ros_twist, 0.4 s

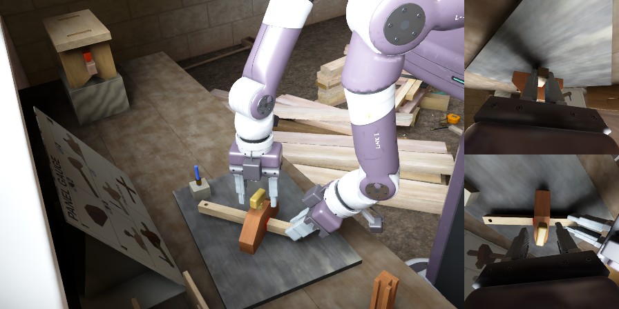R 503 -45 105, 1 0 -100, -82 57 0, 54. L 449 15 46, 44 -47 -77, 73 69 0, 19. Base. Camera 742 563 676, -25 -78 -58, -93 36 -9

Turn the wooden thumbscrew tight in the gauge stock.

right_twist: {linear: {x: 0.000, y: 0.000, z: 0.000}, angular: {x: -0.02, y: -0.03, z: 2.09}}
right_gripper: {position: 0.054}
left_twist: {linear: {x: 0.000, y: 0.000, z: 0.000}, angular: {x: 0.00, y: 0.00, z: 0.00}}
left_gripper: {position: 0.000}
cmd_vel: {linear: {x: 0.000, y: 0.000}, angular: {z: 0.000}}
